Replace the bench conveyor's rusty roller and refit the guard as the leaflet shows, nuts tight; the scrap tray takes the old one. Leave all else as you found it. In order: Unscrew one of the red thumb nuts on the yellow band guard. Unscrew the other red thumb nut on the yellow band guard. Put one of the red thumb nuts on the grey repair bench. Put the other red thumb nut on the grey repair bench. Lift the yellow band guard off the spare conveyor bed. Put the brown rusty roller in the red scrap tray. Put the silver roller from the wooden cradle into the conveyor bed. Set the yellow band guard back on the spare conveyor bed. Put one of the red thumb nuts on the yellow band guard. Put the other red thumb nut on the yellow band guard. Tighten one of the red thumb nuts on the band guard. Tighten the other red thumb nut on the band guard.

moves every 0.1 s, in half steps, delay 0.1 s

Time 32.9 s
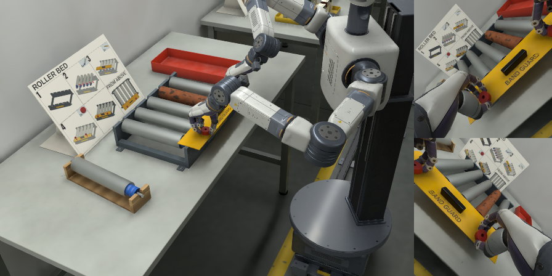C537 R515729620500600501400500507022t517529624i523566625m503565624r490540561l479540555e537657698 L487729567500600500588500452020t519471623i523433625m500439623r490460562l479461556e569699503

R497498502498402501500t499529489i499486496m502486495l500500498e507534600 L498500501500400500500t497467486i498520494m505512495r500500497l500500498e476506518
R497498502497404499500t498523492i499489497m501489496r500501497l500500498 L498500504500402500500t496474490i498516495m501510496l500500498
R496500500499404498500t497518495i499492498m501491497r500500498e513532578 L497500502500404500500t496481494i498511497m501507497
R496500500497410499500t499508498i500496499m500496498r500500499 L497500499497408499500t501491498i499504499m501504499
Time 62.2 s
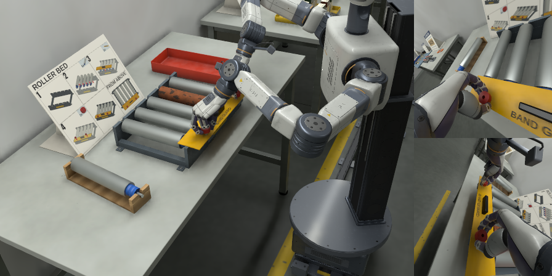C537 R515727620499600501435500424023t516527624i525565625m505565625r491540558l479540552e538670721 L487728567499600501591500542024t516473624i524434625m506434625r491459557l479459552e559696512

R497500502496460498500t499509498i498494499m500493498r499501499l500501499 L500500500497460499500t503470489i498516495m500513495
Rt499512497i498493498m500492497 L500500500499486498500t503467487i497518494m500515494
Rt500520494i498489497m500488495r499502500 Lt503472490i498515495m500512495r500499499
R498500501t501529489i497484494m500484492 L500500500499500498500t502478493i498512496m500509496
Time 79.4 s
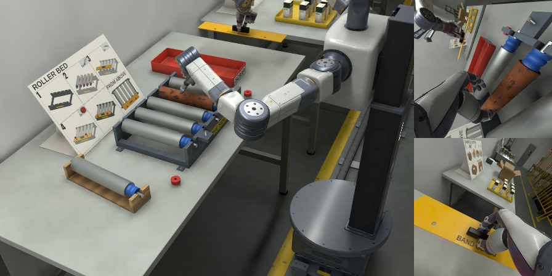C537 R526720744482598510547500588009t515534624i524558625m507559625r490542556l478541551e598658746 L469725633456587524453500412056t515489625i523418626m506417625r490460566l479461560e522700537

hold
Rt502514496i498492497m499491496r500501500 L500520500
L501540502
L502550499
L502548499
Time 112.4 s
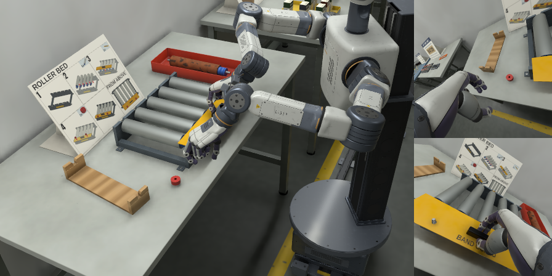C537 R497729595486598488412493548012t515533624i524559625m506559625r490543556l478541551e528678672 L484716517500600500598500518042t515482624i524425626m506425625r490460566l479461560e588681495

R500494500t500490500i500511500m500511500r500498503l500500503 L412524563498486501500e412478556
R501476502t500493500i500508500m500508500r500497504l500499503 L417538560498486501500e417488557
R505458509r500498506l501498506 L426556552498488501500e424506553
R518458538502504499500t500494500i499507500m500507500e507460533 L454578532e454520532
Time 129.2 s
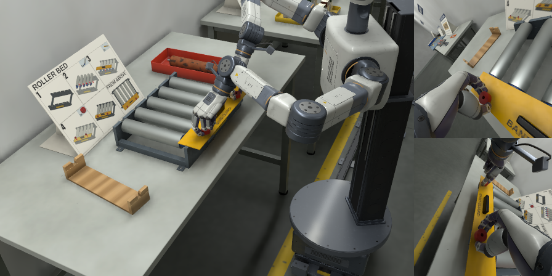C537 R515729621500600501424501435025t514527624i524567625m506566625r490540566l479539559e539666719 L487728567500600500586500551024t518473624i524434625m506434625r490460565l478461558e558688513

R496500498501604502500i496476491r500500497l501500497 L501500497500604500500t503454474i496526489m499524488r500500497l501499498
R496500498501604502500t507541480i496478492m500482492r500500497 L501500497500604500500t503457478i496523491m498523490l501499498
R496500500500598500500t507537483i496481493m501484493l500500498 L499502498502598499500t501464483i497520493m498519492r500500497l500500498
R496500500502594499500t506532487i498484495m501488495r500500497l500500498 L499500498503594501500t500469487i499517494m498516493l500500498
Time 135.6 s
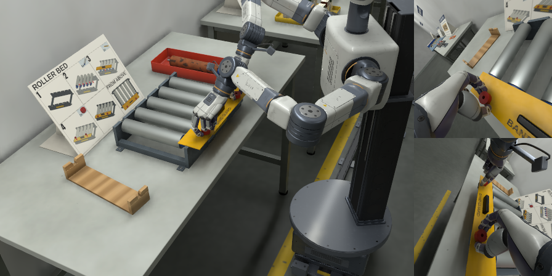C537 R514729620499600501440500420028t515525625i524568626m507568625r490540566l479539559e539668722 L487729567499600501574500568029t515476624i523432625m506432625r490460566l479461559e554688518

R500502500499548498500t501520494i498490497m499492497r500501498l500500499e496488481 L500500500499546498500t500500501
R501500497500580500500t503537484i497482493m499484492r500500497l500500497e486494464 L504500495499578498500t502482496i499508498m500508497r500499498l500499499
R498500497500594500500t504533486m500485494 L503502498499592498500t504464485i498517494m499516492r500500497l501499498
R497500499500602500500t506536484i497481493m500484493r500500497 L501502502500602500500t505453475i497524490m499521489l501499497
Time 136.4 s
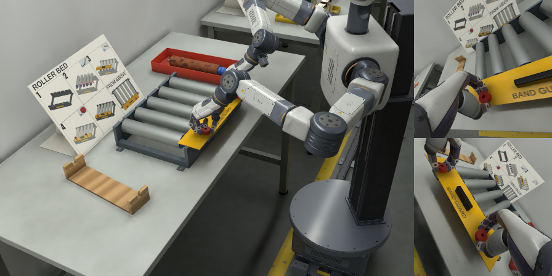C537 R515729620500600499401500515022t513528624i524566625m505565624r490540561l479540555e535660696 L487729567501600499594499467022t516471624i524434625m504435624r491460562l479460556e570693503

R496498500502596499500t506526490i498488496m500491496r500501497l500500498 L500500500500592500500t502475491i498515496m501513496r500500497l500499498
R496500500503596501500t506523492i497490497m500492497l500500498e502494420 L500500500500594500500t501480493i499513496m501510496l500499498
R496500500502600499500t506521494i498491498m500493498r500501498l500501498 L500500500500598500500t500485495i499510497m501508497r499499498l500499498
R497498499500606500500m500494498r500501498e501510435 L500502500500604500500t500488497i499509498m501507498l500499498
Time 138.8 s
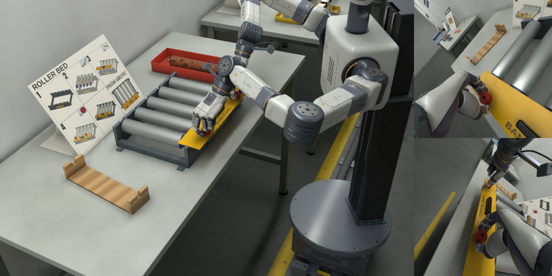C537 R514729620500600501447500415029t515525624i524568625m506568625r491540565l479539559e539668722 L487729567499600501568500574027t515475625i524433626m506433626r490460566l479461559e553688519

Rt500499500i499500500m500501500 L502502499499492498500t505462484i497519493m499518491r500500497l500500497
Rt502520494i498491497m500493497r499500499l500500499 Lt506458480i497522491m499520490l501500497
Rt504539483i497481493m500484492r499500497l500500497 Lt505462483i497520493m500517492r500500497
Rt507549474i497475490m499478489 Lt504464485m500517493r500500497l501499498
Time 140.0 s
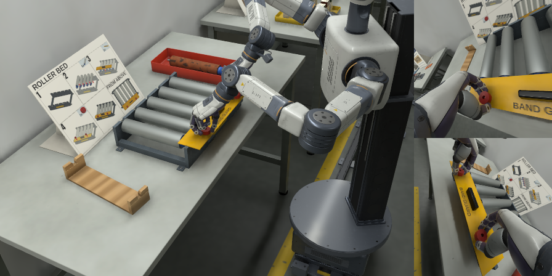C537 R515729620501600500401501490023t514527624i524566625m505565624r490541558l478540553e538656701 L487729567500600499600500492024t516473624i524434626m506434625r490459557l479459552e568692504

R497500499501596502500t503515496i499493498m501496499 L500502500502596499500t502473491i498516495m500514494r499498499
R497500499502596499500t503518495i499492498m500495499r500501499l500501499e499490410 L500502500503594501500t501476492m500513495
R497500499502596499500t504523493i498491497m500493497r500502499 L500500500503594501500t501477492i498515495
R497500499501598502500t505531489i498487496m500489495 L500500500500598500500t501479493i498514496m500512496
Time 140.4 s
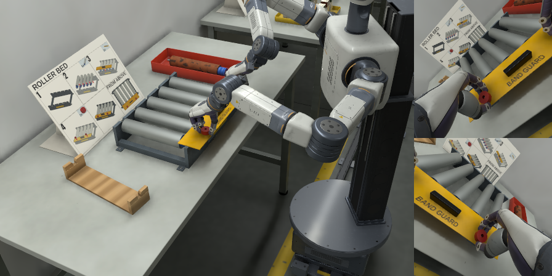C537 R514729620501600499413501550024t514526624i524565625m506565624r490542556l478541551e537654687 L487729567500600499577499436023t515472624i524434626m506434625r490458556l478459551e569695503

R497500499500602500500t506533487i498485495m500487494e499508459 L500502500500602500500t501480494i497513496m500511496e448510542
R497500499500608500500t506528490i498488496m500489496e476558454 L500502500502606499500t501485496i498510498m500509497
R497500499502610499500t502511498i499496499m500496499e465580467 L500500500501610497500t500494499i499504499m500504499
R496500500502602499500t500498500i499501500m500501500 L500502500499602498500t501501500i501499500m500499500
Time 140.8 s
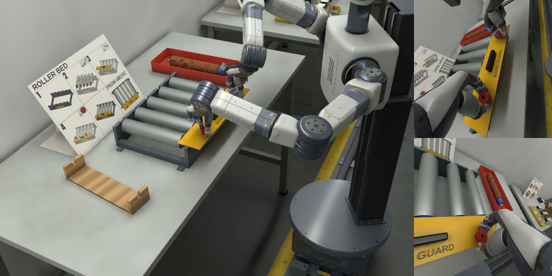C537 R515729620500600499470501595023t513527624i525565625m506565624r490543555l478542551e535660674 L487729567499600500513500401023t514472624i524434626m506434626r490457556l478459551e559698512

R498502501502528499500t501496500i500503500m500503500 L502500499500528500500t501503500i500497500m500497500
R500500500500446500500t502495500i500505500m500504500e507480512 L502500499500444500500t500504500i500495500m500495500
R502498496500402500500t502497500e526436522 L503500498498400501500t500504500i499494500m500494500r500501504l500501503e568498426
R503498498500392500500e528434532 L503500501500392500500m500496500
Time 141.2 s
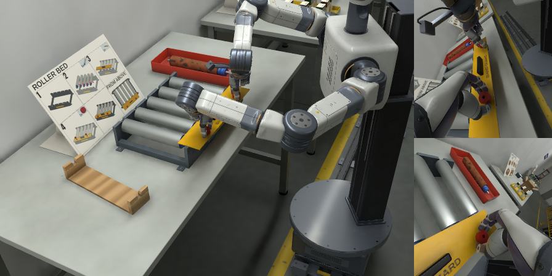C537 R514729620500600499481501598032t513522624i524569625m506569625r490543555l478542551e535661674 L486729567500600500501500400032t515476624i525430626m506430626r490457556l478459551e558698512

R501498502500394500500t501499500i500501500m500501500r500500503l500499503 L501498502501394502500i499498500m500499500r500503504
R499500503500402500500t502500500i500501500m500502500r500498506 L499498503501398502500r500501505l501502503
R498500501500406500500i500502500r500496505l501498506 L499500503501402502500i500501500r500501505l501502503
R500500500500408500500r500499504e506496578 L501500502501406502500r500499503l501501503
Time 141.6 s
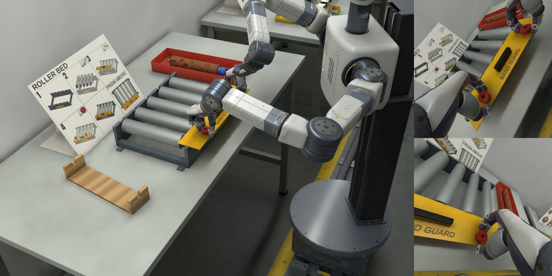C537 R514729620500600500418500558035t514521624i524571625m506571625r490542560l478541554e537655686 L487729567501600499570499429037t515479625i524427626m506428626r490460563l478461556e569695503

R501500502500408500500r500501504l500500503 L501500502501408502500r500500502
R501500502500406500500r500501503l500500502 L499500503500406500500l500500502e484492512
R498500501499402498500r500499503l500500502 L497500502500402500500r500500501
R498502501499398498500r500499501 L498500501500396500500r500500501
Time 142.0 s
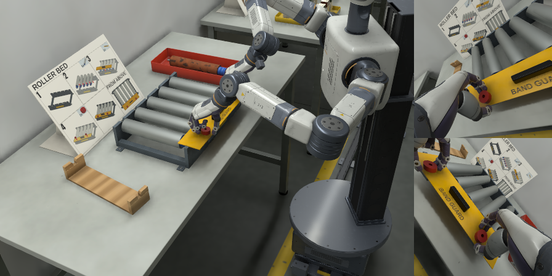C537 R514729620500600501400500501036t515521624i524572625m506572625r490541564l478540558e537656700 L487729567500600500598500481036t515479625i524428626m506428626r490460565l479461558e569693504

R499502503497398499500t500504501i500497501m500496501r500499502e512540592 L498500501500394500500t500495500i500506500m500506500
R499500503497406499500e515528570 L499500503499404498500
R498500501498416501500t500504500i500495500m500496500 L500500500499416498500t500495500i500507500m500506500
R497500499497436499500t500506500i500494500m500495500 L502500499497436499500t500498500m500501500e462480545
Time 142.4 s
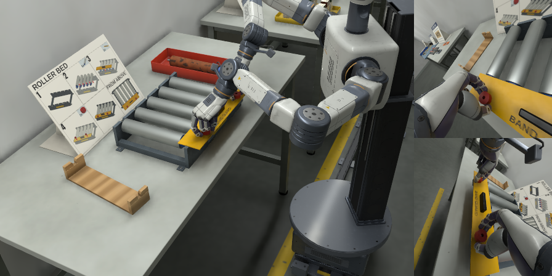C537 R514729621500600501426501433031t515524625i524570626m506569626r490540566l478539559e539664718 L487729567500600501585500553029t515476625i524432626m506432626r490460566l478461559e558690513

R497500499499496498500t501517495i499491498m500492497r500500499l501500499 L500502500499494498500t502479494i498511497m500510496r500500498l501499499e496476509
R500500500499552498500t504536486i497483494m499484493r500500497l501500498e495488480 L500502500499550498500t505463485i497519493m499518492r500500497l501499498e530490469
R502500496500582500500t506544478i496477491m499480490l501500497e484494461 L503500498500580500500t505462483i497518493m499519491l501499497
R500500496500596500500t506537483i497480493m499483492r500500497 L501500497499596498500t503471489i498514495m499514494r500500497
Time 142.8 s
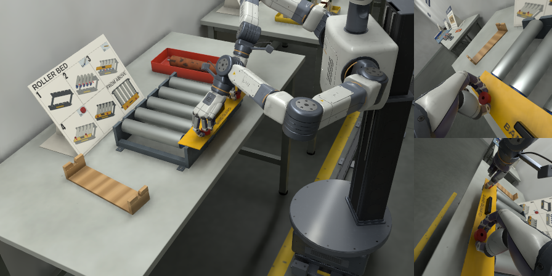C537 R514729621501600500426501432022t513529624i524567625m506565625r490540565l479540558e538666718 L487729567500600500584500554023t516473624i524435626m506435625r490460564l479461558e559687512

R498498497500602500500t507535485m500484493r500500497l500500498 L501500497499602498500t501475491i498513495m500512495r500500497l501500498
R498498497501604502500t507531488i497483495m500486495r500500497l500500498 L501500497502604499500t501476492m500511496r500500497l500500498
R496498498501602502500t507525491i497487496m500489496r500500497l500500498 L501500497503602501500t500482494i498510497m501509496r500500497l500500498
R496500498502598499500t507520494i498490497m500492497r500500497l500501498 L499500498503598501500t499485496i498509498m501507497l500500498
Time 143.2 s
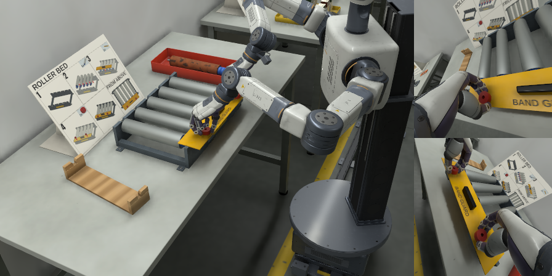C537 R515729621500600499400500499022t512528624i524566625m506564625r491540561l479540555e535660700 L487729567501600499598499483023t517472624i524434625m505434625r490460561l479460555e569692504

R496500498502594499500t506514496i499493498m500495498l500501498e500478405 L499500498503592501500t499488496i498508498r500499497l500499498
R496500498503596501500t506511498i499495499m501498499r500501497l500501498e507478408 L499500498502594499500t499487496i499509497m500508497l500499498
R496500498503596501500t506510498i499496499l500501498 L499500498500596500500t499484495i499511497m500509497r500499498l500499498
R496500498500600500500t506513497i499495499m500497499 L500500500502600499500t500477492i498514496m499513495r500499498
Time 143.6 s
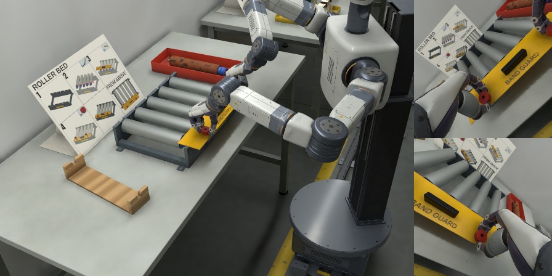C537 R515729621501600499418501557024t513526624i524566625m506564625r491540558l479541553e536657686 L487729567500600499571499430024t516473624i524434626m506433625r490459558l478459553e569695504

R496500498500606500500t507519495i499492498m500494498r499501499l500501499 L500500500502604499500t502469488i497518494m499517493l500499499
R496500498500610500500t504511498i499496499m500497499e478554455 L499500498502610499500t501482494i498510497m500510496r500499500e431502565
R495500499502610499500t500501500i500499500m501500500r500500501l500500501 L499500498500610500500t501499500i500501500m501501500r500501501l500500501
R494500501502570499500t500497500i500501500m500502500r501499501l500499501 L498500501500568500500t501503500i500497500m501498500
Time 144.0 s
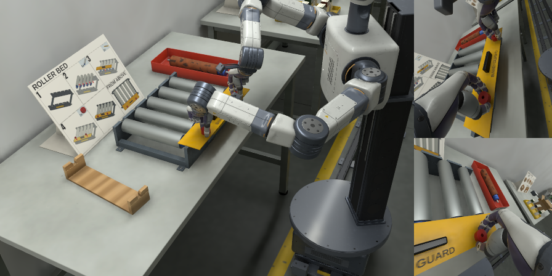C537 R515729620500600499480501598024t513527624i524567626m506566625r490541557l478542551e534663673 L487729567500600500502500400023t515472624i524434625m506434625r490458556l478458551e557698514

R496500500500486500500t501495500i500504500m500504500 L500500500499484498500t501504500i500496500m500496500
R501500497500420500500t503494500i500506500m500505500r500500502l500499501e514462520 L502500499499418498500t500504500i500495500m500495500e554502438
R503498498500394500500t503496500m500505500r500499503l501499504e533426525 L503498498500392500500t500502500
R503498501501392502500t502499500m500503500r499501505l500499503e531434538 L503498501501390502500i500498500m500498500r500500501l500501501
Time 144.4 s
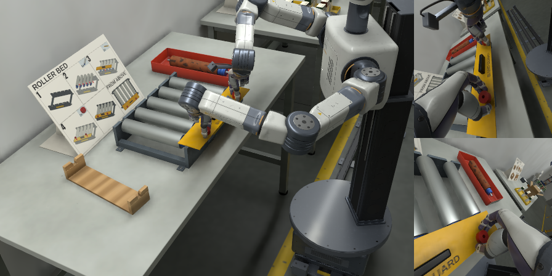C537 R514730620500600499481501598033t512521625i524570626m506570625r491540558l478541552e533663673 L486729567501600499501499400031t516476624i524430626m506430625r490459557l478459552e556698514

R502498503500398500500r499500504 L501498502501396502500t499501500r500500503l501501503
R499500503500402500500t501502500l500500502e497498571 L499500503501402502500l500500503
R498500501500406500500r500500502 L499500503501404502500r500500506l500500503
R500500500500408500500r500500502 L499500503501406502500i499500500l500500503
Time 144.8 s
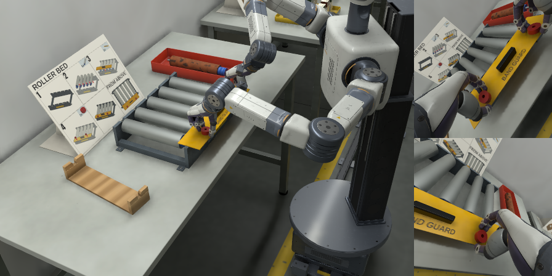C537 R514729620500600500414500550037t515521625i524572626m506573625r490540563l478540556e536655689 L487729567501600499576499435035t515478624i524428626m506428625r490459560l478460555e570694503

R502500499500406500500r500500502l500500502 L501500502501406502500r500500504
R500500500500404500500r500500502 L499500503500402500500e473494520
R499502503499402498500 L498500501500400500500r500500502l500500501
R499502503499398498500e511540595 L498500501500396500500
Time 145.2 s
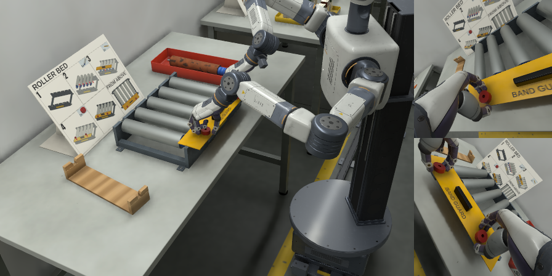C537 R514729620500600501400500491036t515521625i524572626m506573625r490540565l478540558e537658703 L487729567500600500600500491035t515478624i523428626m506428625r490460565l478460557e568692504

R498500501499400498500t500505500i500494500m500495500l501499501e516530579 L499500503500398500500t500496501i500506500m500505500l501501502
R498500501497410499500 L499500503499408498500
R497500499497418499500t500505500i500494500m500495500 L500500500499418498500t500496500i500506500m500505500e446488559
R497500499497468499500t500504500i500498500 L500502500499466498500t500497499i500502499m500501499e482474524
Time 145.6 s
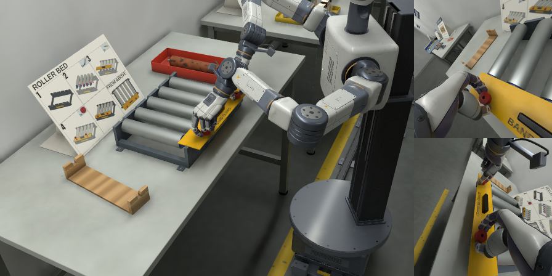C537 R515729620500600501437500422028t515525625i524568626m506568625r490540566l479539559e539668722 L487729567499600501576500565028t515476625i524433626m506432625r490460566l479461559e554689517

R498500501499532498500t502522493i498489496m500490496r500500498l500500499 L500502500499530498500t502476493i499511497m500510496r500500498l500500499
R502500499502572499500t503539483i497481493m500483492r500500497l500500497e489492469 L503500498499570498500t505460483i498519493m499518492r500500497l500500497
R498500497500590500500t503531487i497483494m500487494l501500497 L502500496499590498500t506452474i497524490m499524488
R496500498500600500500i497483494r500500497 L501500497499600498500t504456477i496523491m499522490r500500497l501500497
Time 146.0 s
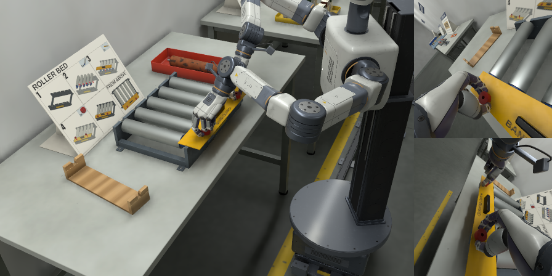C537 R515729621500600501420501440023t514528624i524566625m506566624r490540564l479539558e537666716 L487729567500600500589500545023t517472624i525435625m506434625r491460564l479461557e561689511

R496500498500604500500t505532486i497482494m499486494r500500497l501501498 L501500497500604500500t503459479r500500497
R496498498501602502500l501500498 L499500498503602501500t503463483i496520493m498519492l501499498
R497498499502602499500t505531488i497485495m500488495r500500497l500500498 L499500498503600501500t501471489i498516495m500515495r499500497l500500498
R496500500502598499500t505528490i497486496m500490496l500500498e497478403 L498500497501598502500t500477492i498513496m501512496l500500498
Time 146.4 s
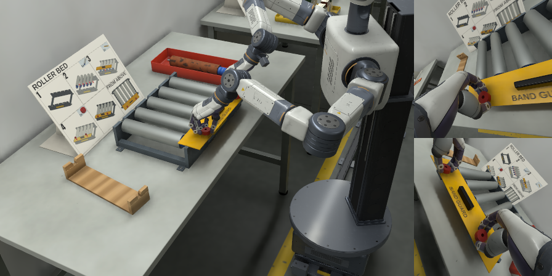C537 R515729620500600499401500511022t514528624i524565625m505565624r490540561l479539555e535660696 L487729567501600500596499472022t517471624i524434625m505434625r491460561l479460555e570694503

R496498500502598499500t505525491i498488496m500491496r500501497l500500498 L499500498500598500500t499484495i498510497m501509497r500500497l500500498
R496498500503596501500t505524492i498489497m500492497l500501498e501494418 L499500498502596499500t498488497i499508498m500507498r500499497l500499498
R496500500502598499500t504522493m500493498r500501498 L499502498502598499500t498490498i499507499m500506498
R496500500502604499500t504521493i498491497m500494498l500501499e505504432 L499502498502602499500t499486496i498509498m500509497l500499499
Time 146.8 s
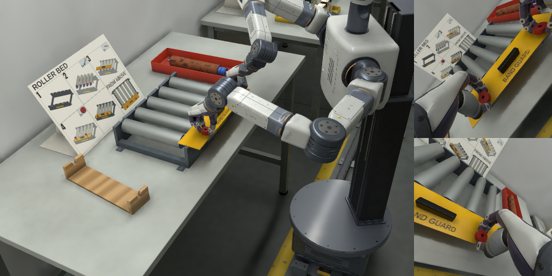C537 R515729620500600499426501567023t514527624i524565625m506565624r490541558l479540553e535658683 L487729567500600499561499421024t516472624i524434625m506433625r490460558l479460552e567696505

R497500499500610500500t503515496i499493498m500495498e487538450 L497502499502608499500t499489497i499507498m500507497
R497498499500610500500t501505499i500498499m500499499e477560467 L497502499502612499500t500497499i500502499m500502499
R497500502501600497500t501498500i500501500m500501500r500500501l500499501e485542478 L498500501499602498500t501502500i500499500m500499500r500500501l500501501
R498500501501562497500t501496500i500503500m500503500 L501500502499564498500t500504500i500497500m500497500
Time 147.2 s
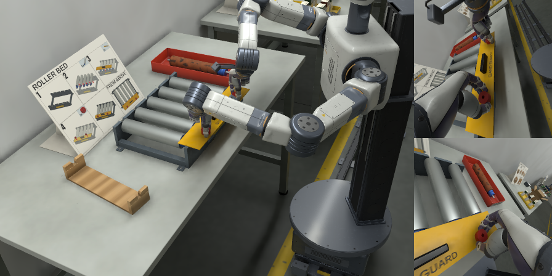C537 R514729620499600499494501600024t512527624i524566625m506566625r490541557l479541552e533665672 L487729567499600500489500401025t516472624i524433625m506432625r490459557l478459552e554698516

R500498500t502494500i500506500m500505500 Lt499506500i500495500m500495500
Rt502495500i500506500m501506500r500499503l500500502 Lt499506500i500494500m500495500r500501503l500500502
Rt502498500i500503500m501503500r500498503 Lt499503500i499497500m500498500r500502503
Rr500500505l501499505 Lr500500505l501501505
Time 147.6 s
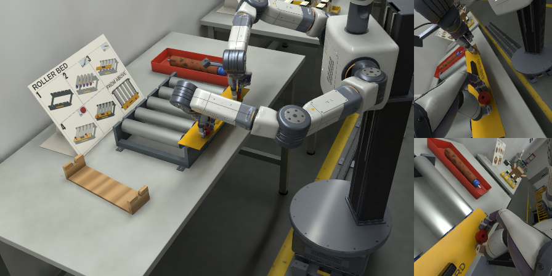C537 R514729620500600500521500598037t514520624i524572625m506572625r491540560l478540554e532667671 L487729567500600500462500407037t516479624i524427626m506427625r490460559l478460553e549697523

Rr500500504 Lr500500504l500500503
R502500499500502500500t500501500l500500504 L498500501r500499503l500500503
Rr500500502l500500502 Lt500499500r500500502l500500502
Lr500500502l501501502
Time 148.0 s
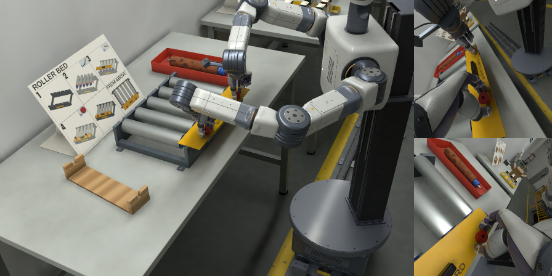C537 R514729620500600500522500598037t515521624i524572625m507572625r491540564l479539558e532667671 L487729567500600500462500407037t515479624i523427626m506427625r490460564l478460557e549697523

Rr499500502 Ll501500501
Ll500500501
Ll500500501
R500500500500470500500 L500500500500472500500
R498500501500428500500 L500500500500428500500
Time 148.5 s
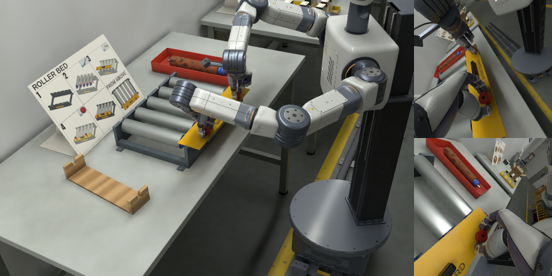C537 R514729620500600500514500599036t515521624i524572625m507572625r490540566l479539559e532666671 L486729567500600499469499405036t515479624i523427626m506427625r490460566l479461560e550698522

R501498497500400500500e519450521 L501500497501398502500e570502420
R502498499500390500500e529432530 L503498498501390502500
R503498501500394500500 L504498500501394502500
R499500503500402500500 L500500504501400502500
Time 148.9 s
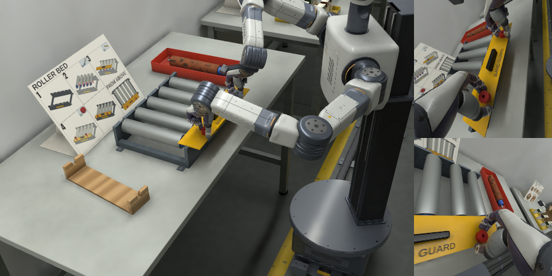C537 R514729620500600500441500581036t515521624i524572625m507572625r490540566l479539559e536656678 L487729567500600499544499410036t515479624i523427626m506427625r490460566l479461560e564697507

R497502502500406500500 L498502504503404501500
R498500501500408500500 L499500503503406501500
R502498499500408500500 L500498500501408502500e512474493
R503500501500406500500 L501498502500406500500e489488509
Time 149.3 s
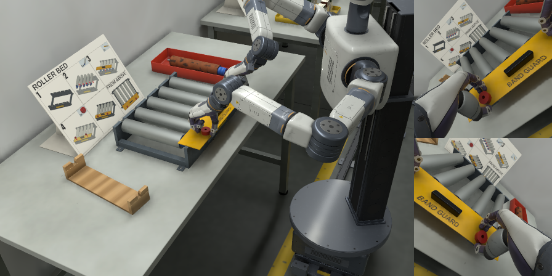C537 R514729620500600500405500532036t515521624i524572625m507572625r490540566l479539559e536656689 L487729567500600500588500452036t515479624i523427626m506427625r490460566l479461560e570695503

R501502502499402498500 L499500503500402500500
R498502501499400498500 L498502501500398500500
R498500501497398499500 L498500501500394500500t500499500i500502500m500501500
R499500503497402499500t500504501i500496501m500496501e516534579 L500500500499400498500t500495500i500506500m500505500
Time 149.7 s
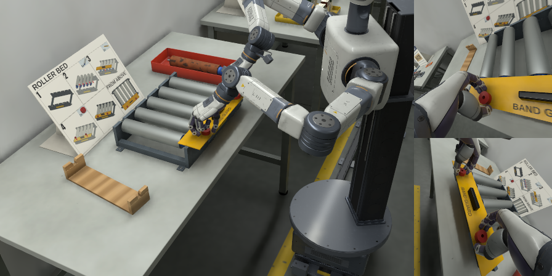C537 R514729620500600501408501460036t515521624i524572625m507572625r490540566l479539559e537661709 L487729567500600501597500523036t515479624i523427626m506427625r490460566l479461560e565692507

R499500503497412499500 L500500500497410499500
R497500499498426501500t500504500i500495500m500496500 L500500500497424499500t499495500i500506500m500505500e451480556
R497500499500480500500t500506500i500495500m500495500 L500502500499478498500t500499500i500501500m500501500e486476520
R498502501499542498500t501513497i499492498m500494498r500501499e495498487 L500502500499540498500t502482495i499509497m500508497r500499499l500500499
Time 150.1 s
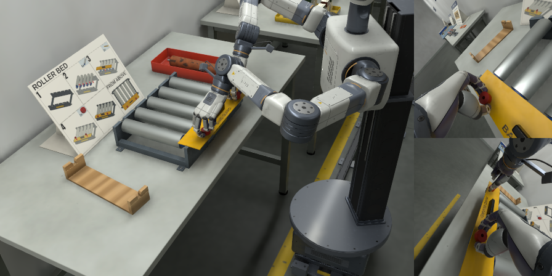C537 R514729621500600501443500418027t515525625i524568626m507567625r490540566l479539559e539668722 L486729567499600500570501571027t514475625i524433626m506432626r490460566l479461560e554688518

R501500497499578498500t503530490i498483495m499487495r500500497l500501498 L502500496501576497500t505464485i498517493m500516492r500500497l501500497
R501500497500592500500t504533486i497481493m499485493l501500497 L502500496501592497500t505455478i497522491m499521490
R499500498500600500500t506534486i497481493m499484493r500500497l501501497 L501500497500600500500t503458479r500500497
R498498497500604500500t507533487m499485494r500500497l501501498 L501500497501604502500t503457478i497523491m499521491r500500497l501500497
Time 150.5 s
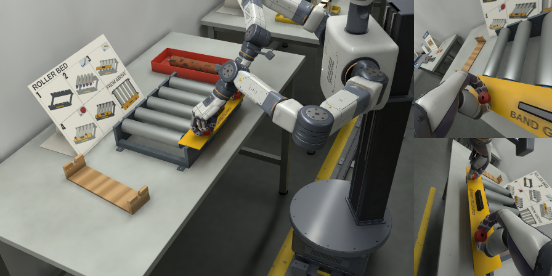C537 R514730621501600499405501467022t512528624i524566625m506565624r490540563l479539557e537663711 L487729568501600500599499515022t517472624i523435625m505434624r490460563l479461557e564691507

R498498497503604501500t507529489i497483495m500487495r500500497l501501498 L500500496501604502500t502461481i498521492m501518492r500500497
R498498497503600501500t507526491i497486496m500490496r500500497l500500498 L498500497500600500500t500466485i498519494m501517493r500500497
R496500498503600501500t507521494i498488497m500492498r500501497l500500498 L498500497502598499500t499470488i497515495m501514494r500500497l500500498e508516493
R496500498500598500500t507517495i498491497m500494498l500500498 L496500498503596501500t498475491i497512497m501512496l500500498
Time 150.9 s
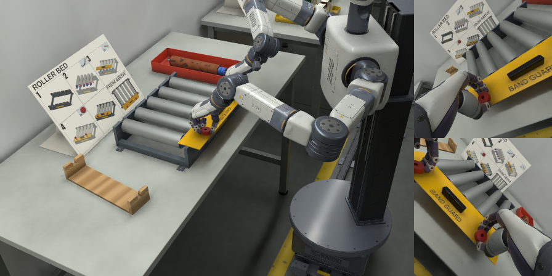C537 R515729621500600499405501532023t512527624i524565626m506565625r490540560l479540554e535659695 L487729567501600499588499452021t518471624i525436625m505434625r491460560l480461554e569694503

R497500499500596500500t506513497i499493498m500496499r500501497l500501498 L496500498503596501500t497479493i497510497m501510496r499499498
R497500499502598499500t506509498i499495499m500498499l500501498e509500428 L496500498502598499500t496484495i498508498m501507498l500499499
R496500498502606499500r500501498 L497500499502606499500t496487496i498507498m500507498l500499499e440510548
R495498496500610500500t503506499i499497499m500499500r500501500e485550453 L497500499502610499500t498491498i499504499m500504499
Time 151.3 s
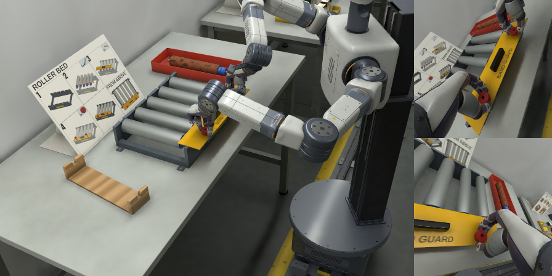C537 R515729620500600499459500591025t514526625i524566626m506565625r490541557l478541552e535659675 L487729567500600499525499403023t516472624i525435625m506433625r490459558l479460552e561699510

R495500499500612500500t500501500i500499500m500499500r500500501l500500501 L496500500500612500500t501498500i500501500m500501500l500501500
R496502500501578497500t500498500i500501500m500501500 L497500502502578499500t502501500i500499500m500499500r500501500
R497500499502492499500t501497500i500504500m500503500 L498500501502494499500t500503500i500497500m500497500
R501500497500424500500t502495500i500507500m500506500r500499502l500499501e510468517 L500500500500424500500t498506500i500494500m500493500r500500502l501500502e550500443
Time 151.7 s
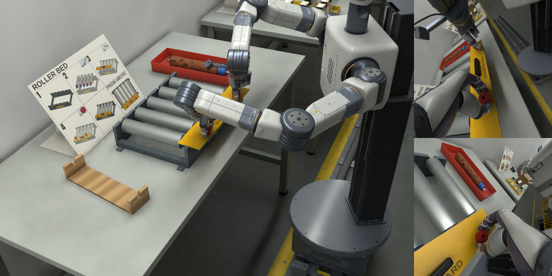C537 R514730620500600500509500600028t513524625i524567626m506567626r490541558l478541552e532667671 L486729567500600500475500403027t519474625i525433626m506432626r490460558l478461552e551698520

R503498498500394500500r500498503l501498503e530428524 L502500499500394500500t497506500i499494500m500496500r500500502
R503498501500392500500t501498500i500502500r500498503l500499502e531430538 L503498501500392500500t498503500i499496500r500499505l500500504
R502498503500398500500t501501500r500500505l500500502 L502500503503396501500i499499500r500500504
R499500503500404500500l500500502e499496570 L499500503503402501500t499499500r500501503
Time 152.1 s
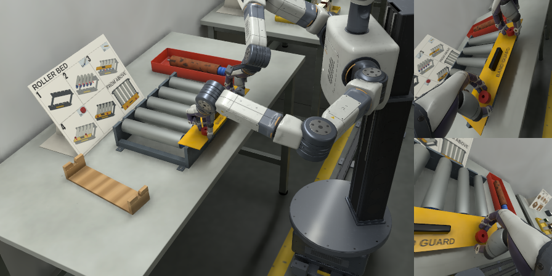C537 R514729620500600500431500573037t514520625i524572626m506573626r490539562l478540555e537655680 L487729567500600499555499416038t516480624i524427626m506427626r490460562l478461556e566697506

R498500501500406500500r500501503 L498500501501406502500i500501500r500500502l501500502
R500500500500408500500r500500502l501500502 L500498500500408500500r500500502
R500500500500406500500r500500502 L501500502500404500500r500500502e492490507
R500500500500400500500l500500502e504524599 L501500502500398500500r500500502l500500502
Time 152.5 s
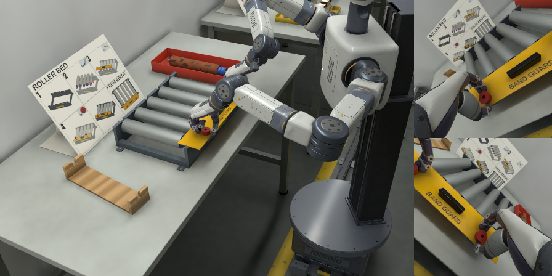C537 R514729620500600500401500512036t515521625i524572626m506573626r490540565l479540557e537657697 L487729567501600500596499471036t515479625i524428626m506427625r490460565l479461558e569693503

R499500503499396498500l500500502 L498500501500394500500e460494530
R499500503499396498500 L497498502500396500500
R498502501499402498500t500506500i500493500m500494500e514534580 L499502503500400500500t500495500i500506500m500505500
R497500499497410499500 L500500500497406499500
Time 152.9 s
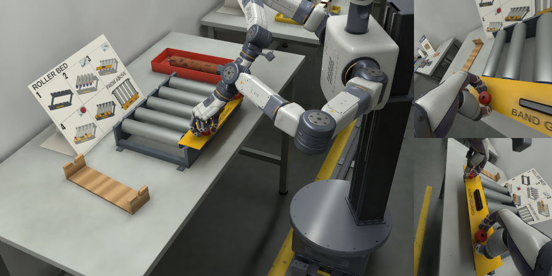C537 R514729620500600501421501439034t515522625i524571626m506572626r490540566l478540559e539664717 L486729567499600501589500545034t515478625i524429626m506428626r490460566l479461559e559692512

R500500500497420499500t500506500i500493500m500494500 L500502500499418498500t500495500i500506500m500505500e448484558
R498500501497466499500t500503499i500497499m500498499e503512517 L500502500499466498500t500499500i500502500e481472527
R497502499499532498500t501519494i498489496m500492496r500501498l501500499e498490489 L500500500499530498500t502482495i498509497m500508497r500499499l500500499
R499502498502572499500t502531488i497483494m500487494r500500497l501500497e486496469 L502500496499570498500t505464485i497517493m500516492r500500497l501500497
